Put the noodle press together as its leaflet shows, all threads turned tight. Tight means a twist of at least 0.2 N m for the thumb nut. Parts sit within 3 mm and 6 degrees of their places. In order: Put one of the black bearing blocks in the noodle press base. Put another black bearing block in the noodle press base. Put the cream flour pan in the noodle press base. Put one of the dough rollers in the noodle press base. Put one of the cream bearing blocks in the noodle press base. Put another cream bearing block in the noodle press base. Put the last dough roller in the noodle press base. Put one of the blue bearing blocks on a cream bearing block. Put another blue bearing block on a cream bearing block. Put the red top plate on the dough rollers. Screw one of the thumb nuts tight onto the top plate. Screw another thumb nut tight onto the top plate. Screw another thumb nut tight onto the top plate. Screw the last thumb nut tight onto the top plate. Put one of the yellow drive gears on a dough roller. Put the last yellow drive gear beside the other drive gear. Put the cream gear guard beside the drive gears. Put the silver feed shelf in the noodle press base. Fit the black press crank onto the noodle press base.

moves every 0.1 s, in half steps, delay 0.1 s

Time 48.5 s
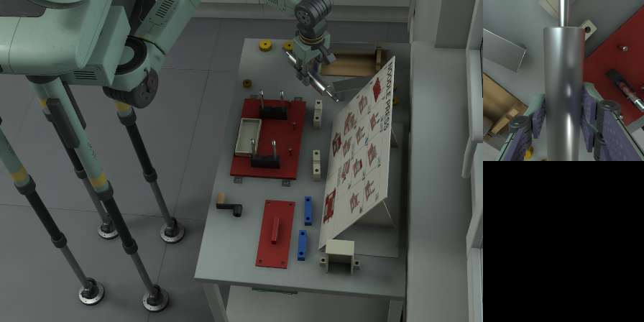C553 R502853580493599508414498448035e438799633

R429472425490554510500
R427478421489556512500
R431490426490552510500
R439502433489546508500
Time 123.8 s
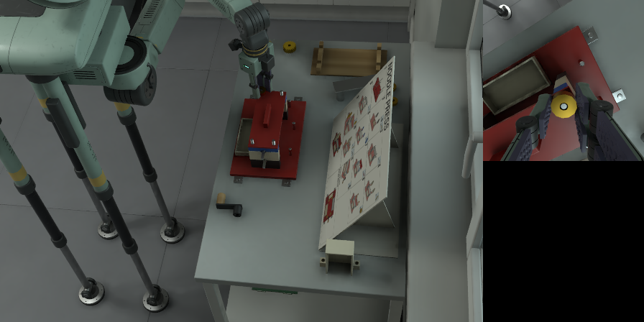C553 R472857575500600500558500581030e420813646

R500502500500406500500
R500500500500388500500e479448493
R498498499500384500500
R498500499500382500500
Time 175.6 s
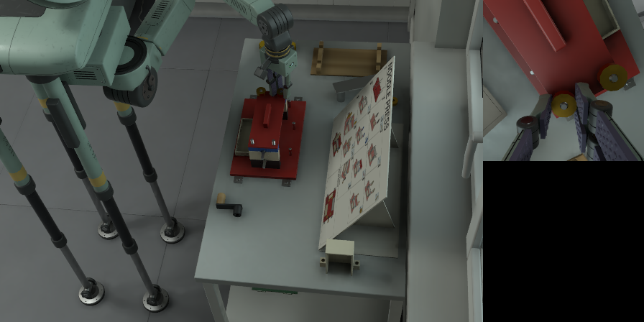C553 R486858572500600500438500578024e430811641

R501498498500606500500e498492499
R503498499500606500500e498492499
R503498499501606498500
R503498499499610497500
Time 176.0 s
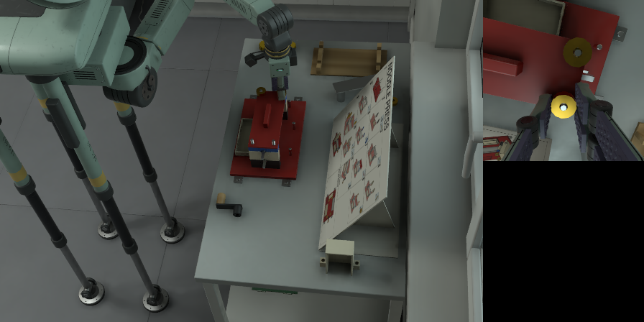C553 R486858572499600501511500599025e430812641

R504498497498604499500
R500500500500564500500
hold
R501500498
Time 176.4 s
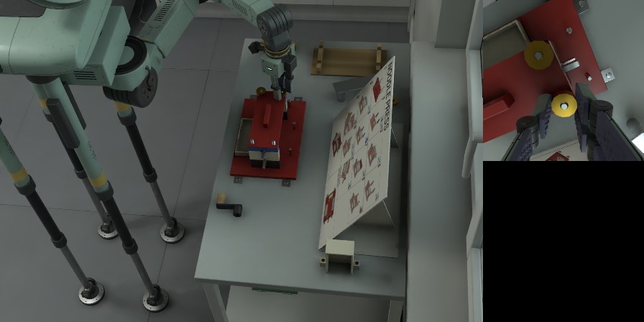C553 R486858572500600500557500582024e432817641

hold
R501500498500500500512
hold
hold
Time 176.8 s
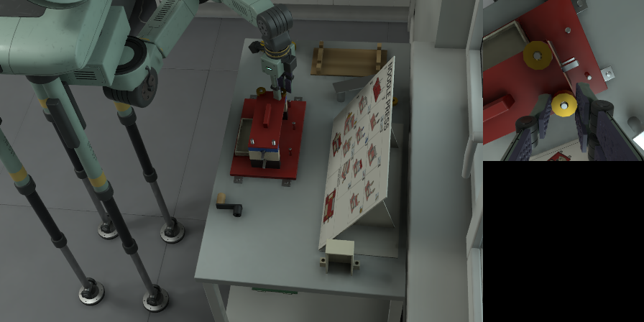C553 R486857572500600500557500582032e432817641

hold
R499496502e498492499
R503478504500494500500e489464499
R508462507500486500500e484442496
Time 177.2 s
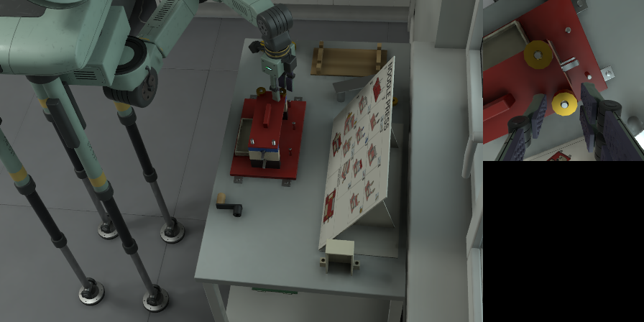C553 R486857572500600500557500582036e432817641

R521466516499464502500e487448495
R533482527496440503500e491468495
R543496537496420503500
R547504539498412504500
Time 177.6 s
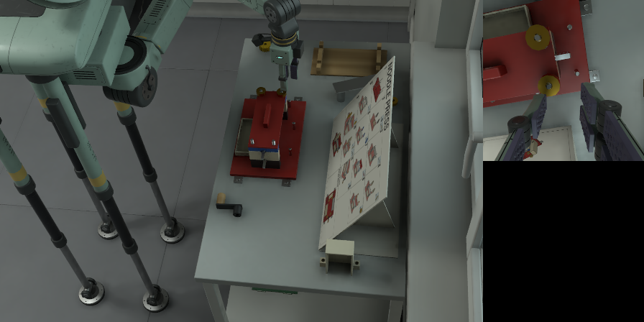C553 R493851578499600498517502598036e429806640

R548508537500410504500
R551512537500408504500
R550514534500408504500e514498492
R549514531500408504500e516500491
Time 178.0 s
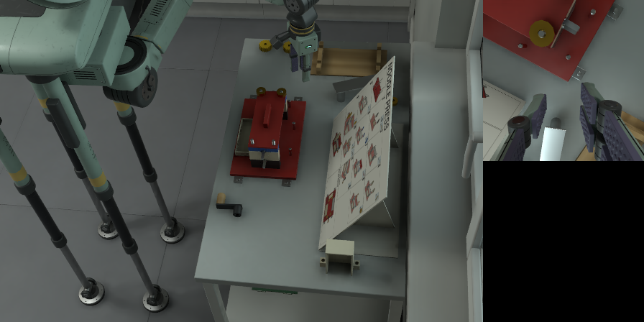C553 R503853585496600496457502590036e430803638

R549514527502408505500
R551514523503406506500
R549514518503410506500
R551514514501406507500
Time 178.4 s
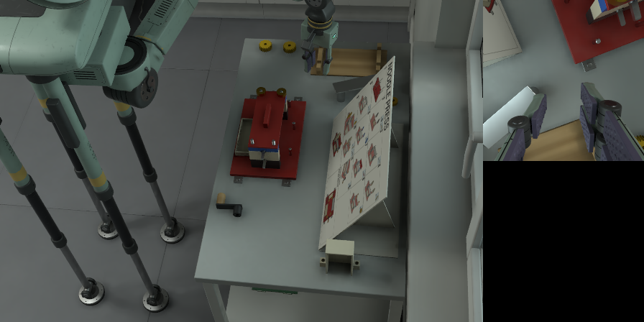C553 R513856591494600494410497543036e435802635

R551512507502406508500
R551512503504406509500
R551514498504408509500
R551514494504408509500
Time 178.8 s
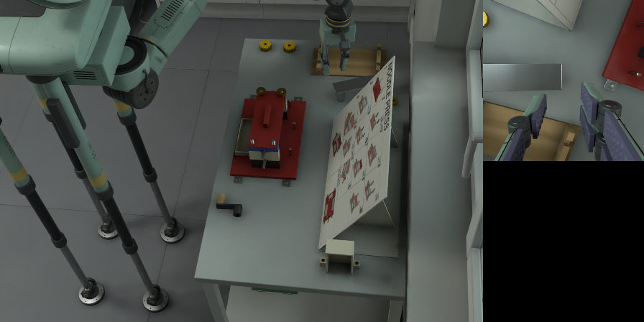C553 R526859592492599491407489466036e445801627

R551514489506408510500
R553514483506406510500
R551514478506406510500
R550514475507408513500
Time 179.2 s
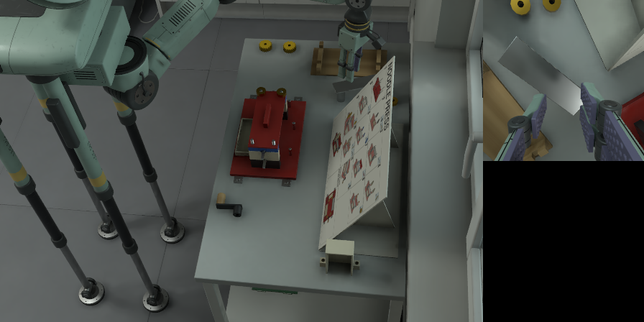C553 R536862589491599489445486418036e453802620

R550514470507410513500
R552516467507408513500
R550514466507410513500
R549518465508414514500
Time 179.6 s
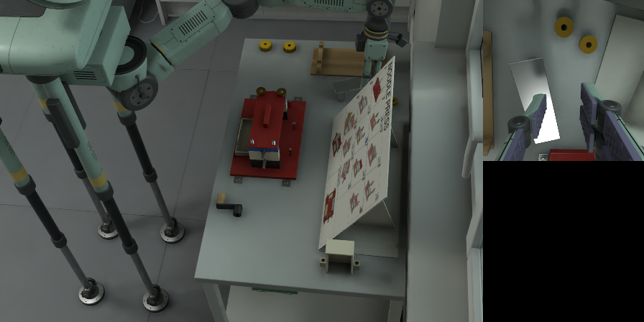C553 R548865582488598486520488403036e466806604

R545536463508418514500
R545556463507422513500
R537558470506434510500
R528548479507450508500
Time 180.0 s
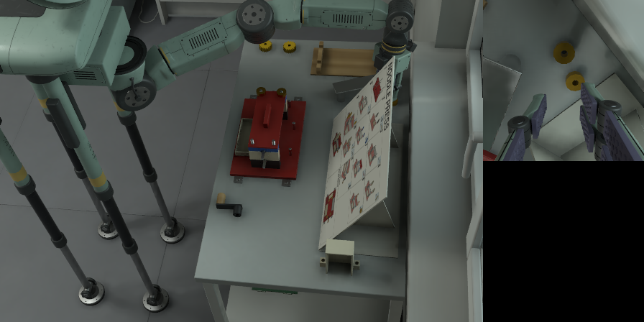C553 R557875575487598484570497428036e475816589

R516526488504472505500
hold
hold
hold
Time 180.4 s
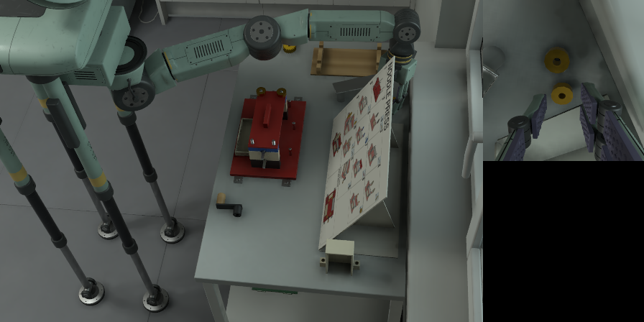C553 R559878573487598484578500438036e477820583

R498514499
R496526498
R495528497
R496522498
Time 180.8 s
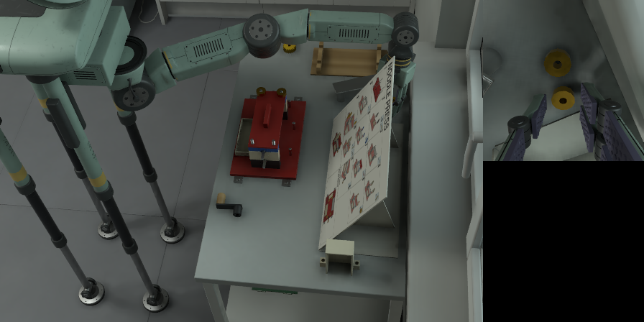C553 R559883573487598484578500437036e476820586

R498514499
hold
hold
R500498500500500500479
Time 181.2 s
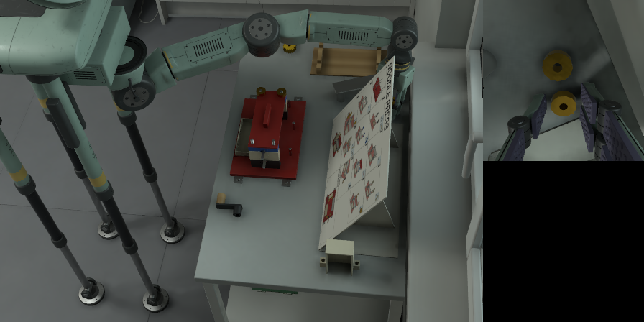C553 R558884572487598484578500437036e476821587

hold
hold
hold
hold
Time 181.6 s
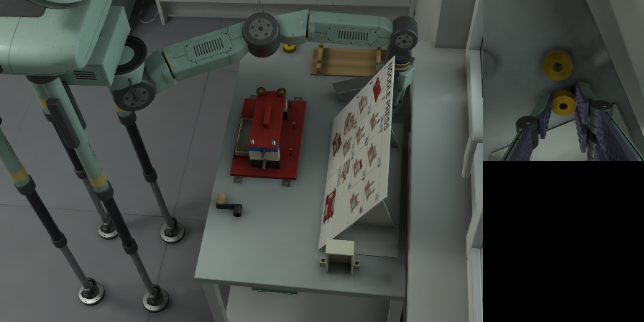C553 R558884572487598484578500437025e476821587

hold
hold
hold
R500498500
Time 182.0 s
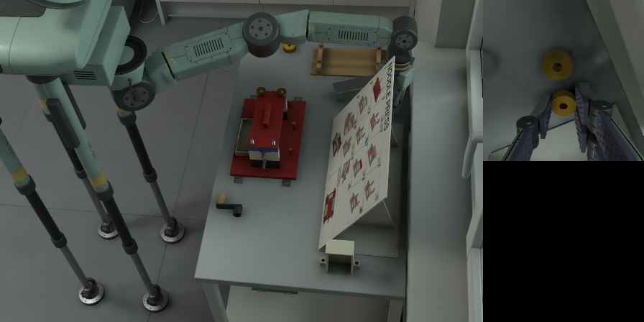C553 R558884572487598484578500437024e476821587

R500484500
R500470500
R500464500
R500468500
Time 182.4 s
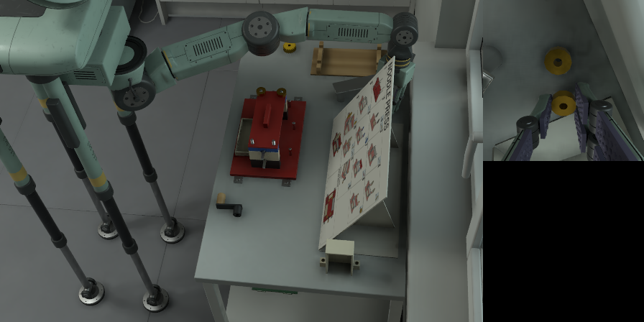C553 R558880573487598484578500438024e476819587

R500482500
R500494500
hold
hold
R482486508
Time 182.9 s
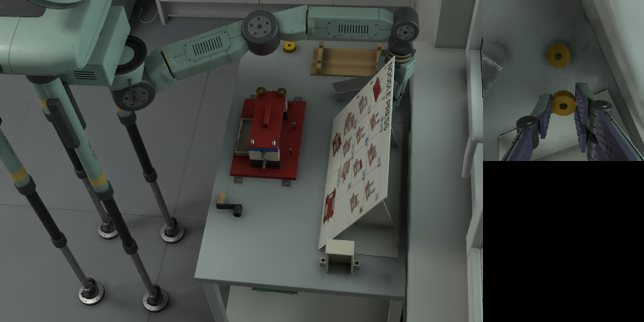C553 R558877572487598484578500437024e476818586

R462470520500498500500
R437452532498496499500e444426599
R420446534498496499500
R405456528499496502500e421436596
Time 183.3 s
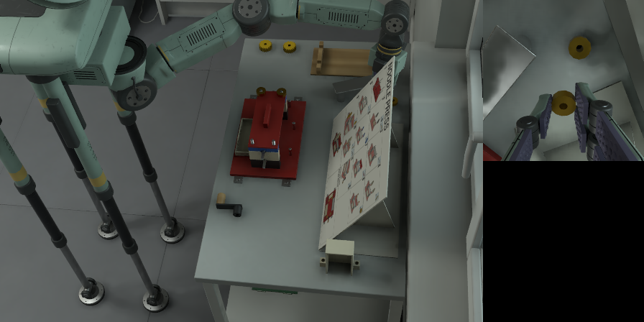C553 R549870577488598484579500439024e465804605

R395466518499494502500e417466598
R394470499499494502500e421492591
R396470482498494504500e433512577
R399470463498494504500e443508558
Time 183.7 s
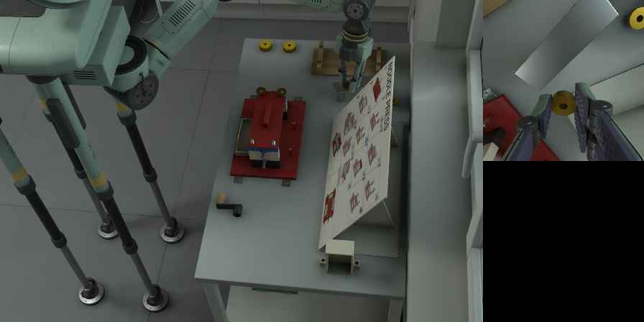C553 R526862579489598484582499442024e447800625

R406470451499492502500e455506541
R410468440499492502500e464502528
R412468432499494502500e474508522
R417470430498494504500e488512514
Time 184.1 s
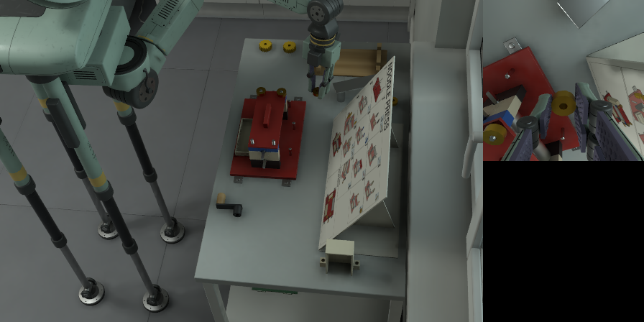C553 R508856570490598483585499447024e440800631

R419472426498494504500e491496504
R419472426499494502500e497496501
R418472425499492502500e505504498
R423480428499492502500e506496494
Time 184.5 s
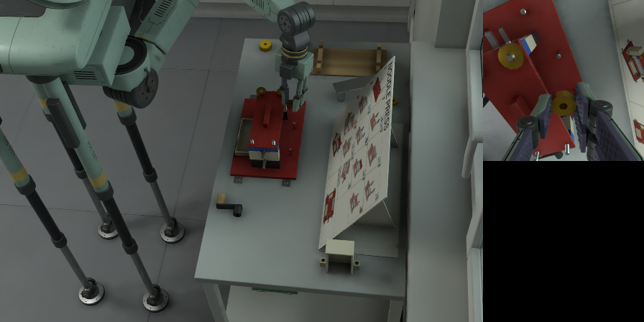C553 R489850553491598483587500451024e438800633

R425490429499494502500e508488489
R424498431499494502500e522510489
R425506437499494502500e525512488
R450518459e515506492
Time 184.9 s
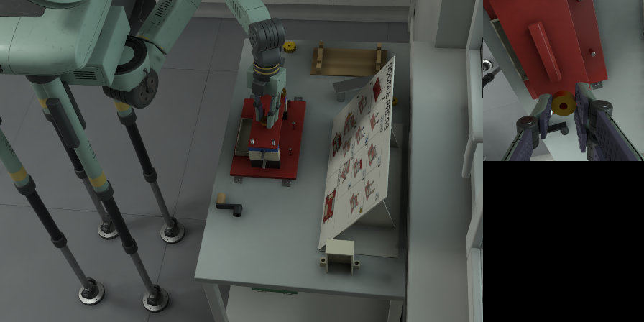C553 R474848539491598482590500456024e440799631

R470522475497498501500
R488516489
hold
hold
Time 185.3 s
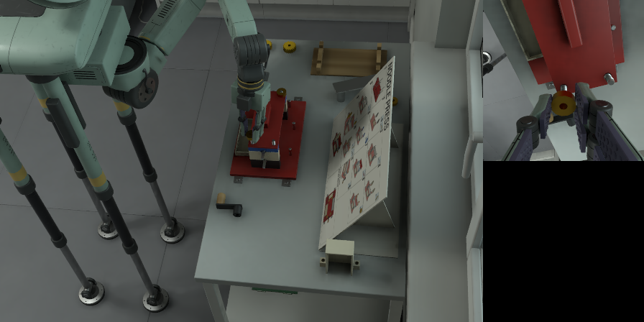C553 R466852533491598481590500457024e442800630

hold
R502502501
R502508501
R500510500
R500510500
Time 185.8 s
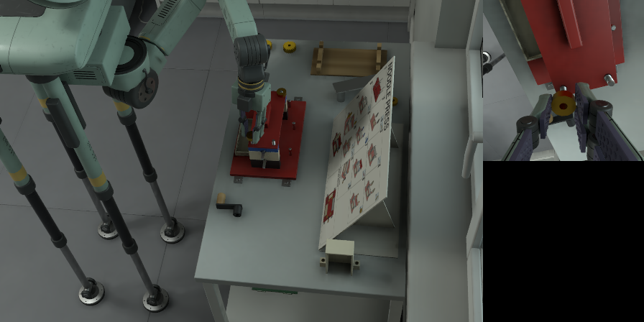C553 R466853533491598481590500457024e442801630

R500510500
R500512500
R500510500
R500508500
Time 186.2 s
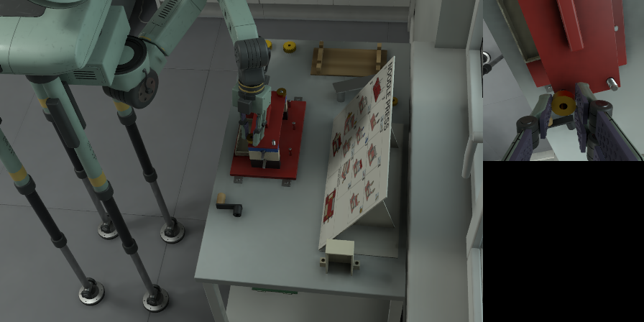C553 R466855533491598481590500457024e442801630

hold
R500502500500500500510
R500500500500500500509
hold
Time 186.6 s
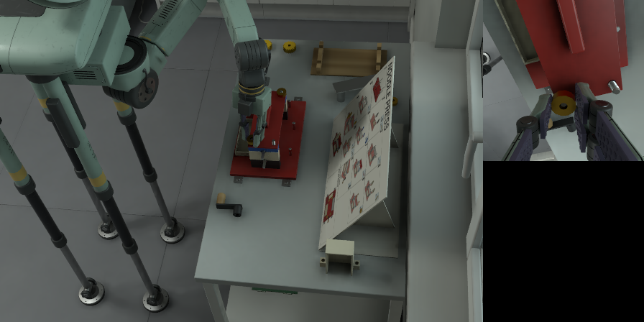C553 R466856533491598481590500457027e442802630

hold
hold
R501502498506500497500
R499502497515500494500
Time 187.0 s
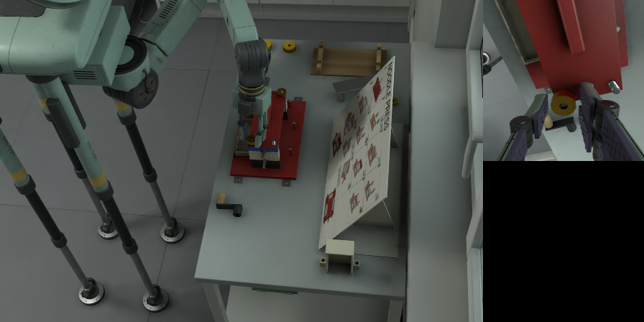C553 R466856533491598482590500457033e443801629

R497502496518500492500
R498500499518500492500e521484475
R498500499515500492500e525498475
R499500497515500492482e523496478
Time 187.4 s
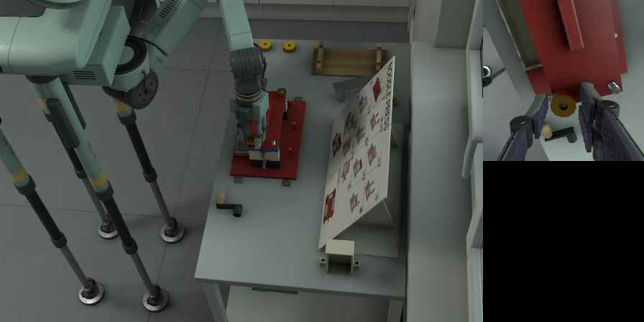C553 R466856533497600494590500457033e447796623

hold
hold
hold
hold
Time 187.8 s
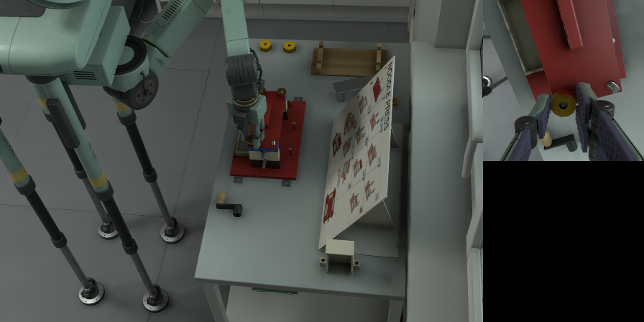C553 R466856532500600500590500457025e449795621

hold
hold
hold
hold
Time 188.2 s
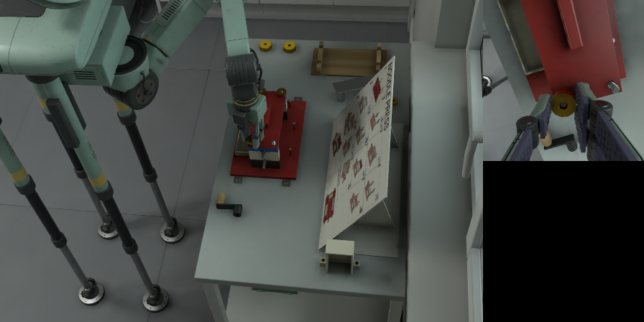C553 R466856532500600500590500457024e449795621

hold
R500502500500508500500
R500502500500550500500
R500502500500594500500
R500502500500614500500
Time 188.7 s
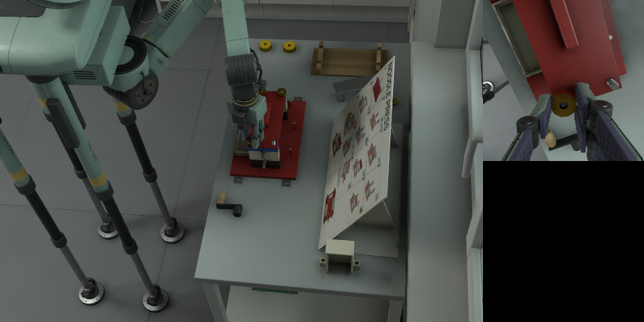C553 R466856532500600500577500436024e451800622

R500502500500616500500e529562497
R500502500500620500500
R500502500500622500500e511524497
R500502500500620500500e505512498
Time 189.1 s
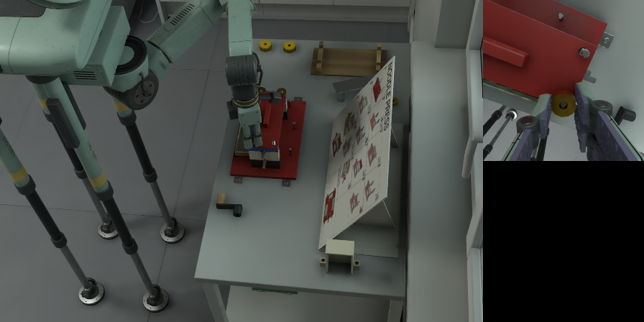C553 R466856532500600500500500400024e455810621

R500502500500618500500e501500498
R500502500500616500500e498494499
R500502500500620500500e500500500
R500502500500620500500e499500502
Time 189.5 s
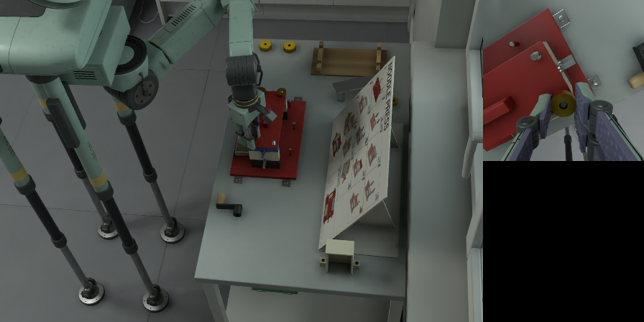C553 R466856532500600500422500437024e456810621

R500502500500618500500e501504503
R500502500500620500500e498494499
R500502500500616500500e499500502
R500502500500616500500e499500502
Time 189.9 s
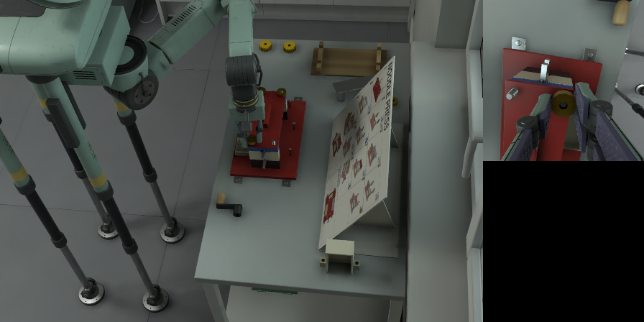C553 R466856532500600500402500521024e456810621

R502502501500620500500e503508499
R500502500500620500500e502506501
R500502500500618500500e499500502
R500502500500618500500e500502500
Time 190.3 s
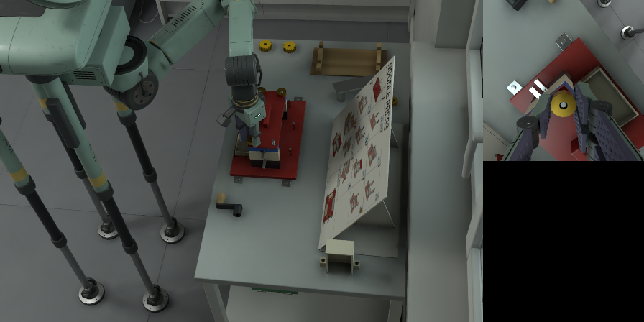C553 R466856532500600500445500584024e456811621

R500502500500618500500e497494501
R500502500500618500500e500500500
R500502500500620500500e500500500
R500502500500620500500e505514498
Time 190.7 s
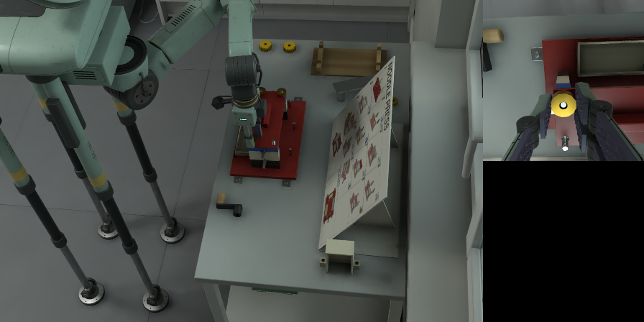C553 R466856532500600500541500591024e456810621

R500502500500608500500
R500502500500570500500
hold
R500502500500504500500
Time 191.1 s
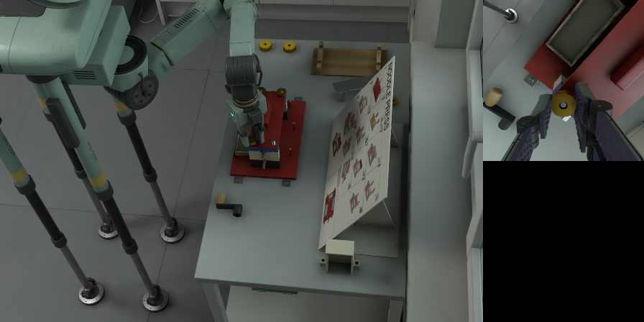C553 R466857532500600500587500549024e458815620

hold
hold
R500502500500496500510
R500502500500484500509
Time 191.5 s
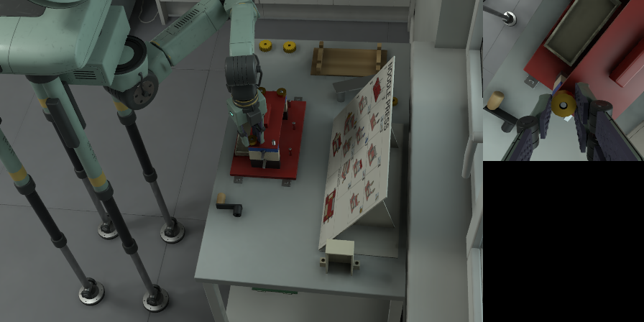C553 R466857532500600500587500549025e458815620

R500500500500444500500
R500498500500406500500
R500498500500388500500e477446505
R500500500500382500500
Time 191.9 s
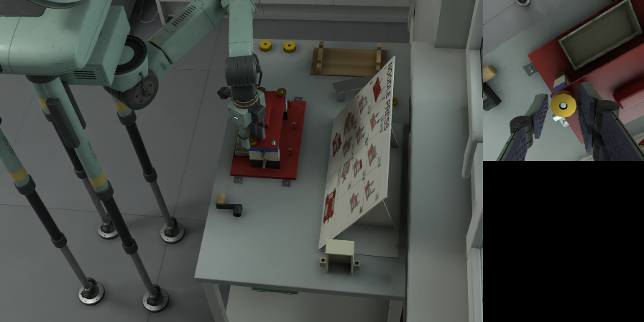C553 R466857532500600500554500584033e456811621

R502500501500382500500
R500500500500384500500e483464502
R500500500498386499500e489482503
R500500500498384499500e497498501
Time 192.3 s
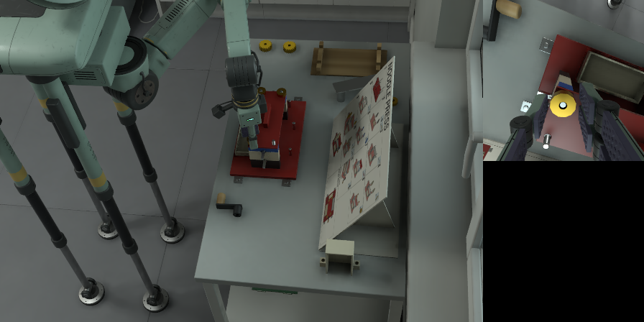C553 R466857532500600501469499595033e451800621

R500500500500384500500e503504499
R500500500500386500500e500500500
R500500500500384500500e502504501
R500500500500382500500e497496501
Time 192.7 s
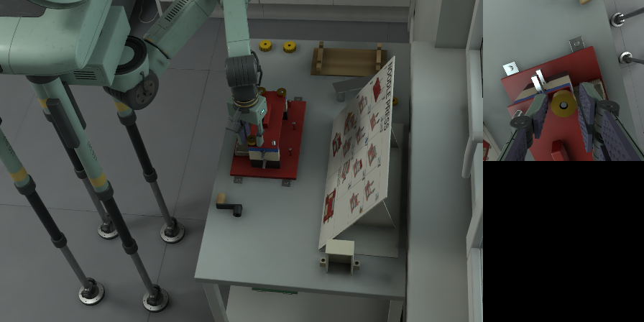C553 R466857533500600500404500527033e451799621

R501500498500384500500e500500500
R500500500500382500500e504508502
R500500500500384500500e499500502
R500500500500382500500e500500500
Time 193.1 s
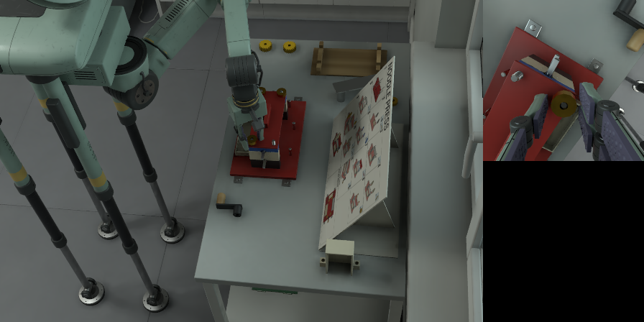C553 R466857532500600500412500453033e451800621

R500500500500384500500e497494501
R500500500500386500500e500498500
R499500502500382500500e503508499
R500500500500384500500e499502502
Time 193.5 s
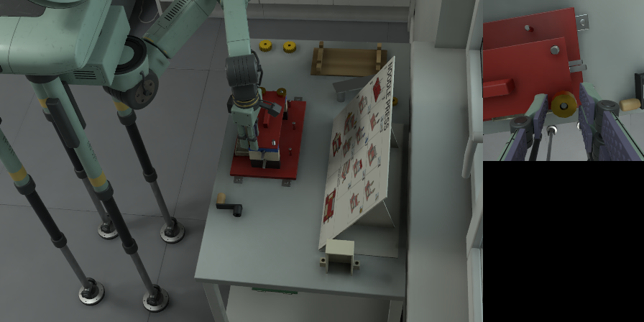C553 R466857532500600500481500402033e451799621

R500500500500386500500e501502498
R500500500500382500500e498496499
R500500500500384500500e498496499
R500500500502384501500
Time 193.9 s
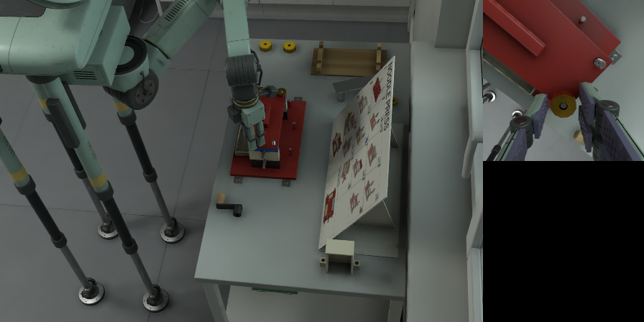C553 R466857533500600500571500429033e450799622

R500500500500384500500e487470495
R500500500500388500482e492484498
R500500500500428500500
R500500500500478500500
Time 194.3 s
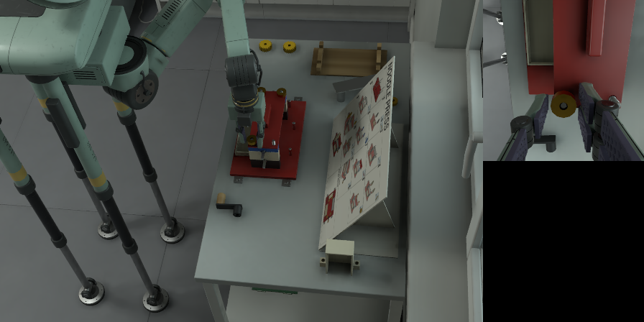C553 R466857532500600500600500495027e448794621

R500498500500540500500
R503498499500592500500
R501498498500616500500
R501498498498618499500e527560501
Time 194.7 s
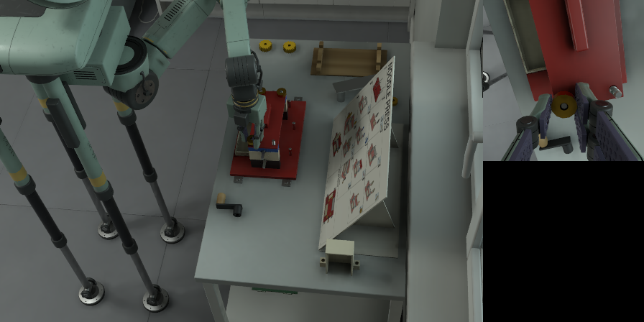C553 R466857533500600501583500444024e452801621

R501498498497618501500
R501498498499618502500
R501498498500620500500e511522497
R500498500500620500500e499498502
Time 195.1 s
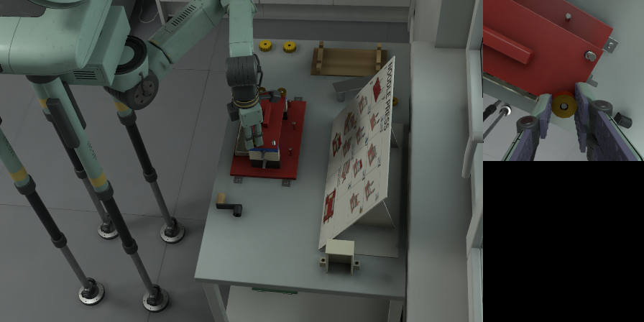C553 R466857533500600500509500400024e456810621

R500498500500618500500e500500500
R500498500500620500500e497494501
R498498499500618500500e500500500
R498498499500618500500e498494499
